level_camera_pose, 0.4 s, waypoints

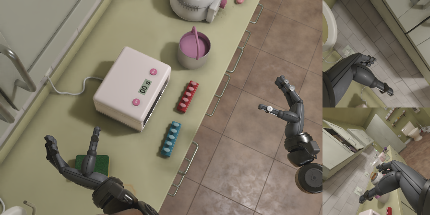R 307 800 373, -78 -16 61, 61 8 79, 81, tips 13 -10 103, 18 89 104, 3 90 105, -11 90 102. L -139 707 228, -16 -13 98, 97 -22 13, 81, tips 13 10 103, 18 -89 104, 3 -89 105, -11 -90 102. Camera 1934, 5 92 38, 100 -5 0
R577700343422484561561508579081t500500500i500500500m500500500r500500500 L465677307484487598597478513081t500500500i500500500m500500500r500500500

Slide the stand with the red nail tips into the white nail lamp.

L465677307484487598597478513068i496500500m501544478r501546485
